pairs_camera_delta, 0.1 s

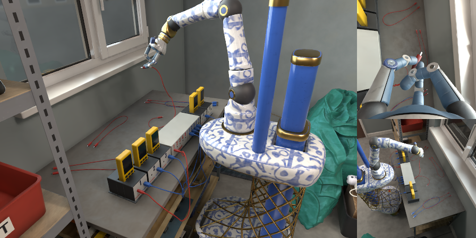R -164 -270 1266, -56 82 11, -56 -48 68, 11, tips 0 -7 142, -18 -10 95, -4 12 146. Base. Camera 1501, -4 -88 -47

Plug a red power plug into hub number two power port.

position x=+14 y=-54 z=-29 rotation rx=-1.3 ry=+2.9 rz=+2.2 grip=-3 thumb thumb_x=+0 thumb_y=+13 thumb_z=-9 index index_x=+0 index_y=+0 index_z=+1 middle middle_x=+7 middle_y=-20 middle_z=-9 | base forward=+0 left=+0 turn_left=+0.0
